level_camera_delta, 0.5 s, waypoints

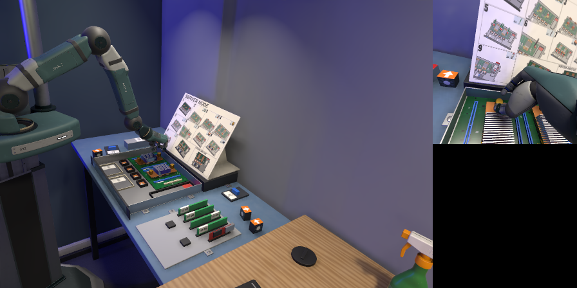R -226 635 1317, -6 92 39, 97 -3 23, 15, tips 15 25 124, 16 65 126, 6 45 63. Base. Camera 1548, 4 40 92, 100 -9 0

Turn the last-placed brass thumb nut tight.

R500490500500498499497t500503500i500500500m500499507 B500500500
